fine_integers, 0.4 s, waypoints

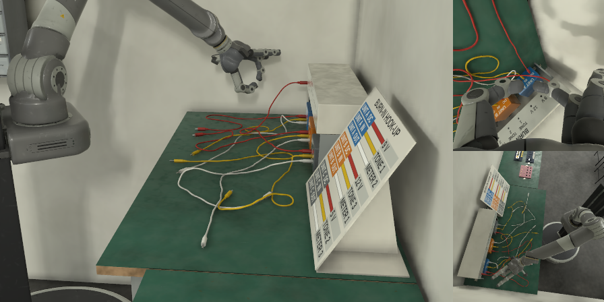R 783 126 149, 68 -7 -73, 70 36 62, 16, tips 0 -21 158, 30 122 159, 0 18 160, -30 124 157. Base. Camera -120 -1391 560, 43 83 -35, 89 -46 0
78328,12577,14883,14099,19975,4795,1564,0,-2066,15770,3035,12218,15929,0,1828,16019,-3034,12445,15725,0,0,0

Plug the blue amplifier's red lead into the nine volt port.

74702,12320,13090,18149,16969,1931,1570,0,-2125,15825,3034,12507,15679,0,1855,16060,-3034,12453,15745,0,0,2
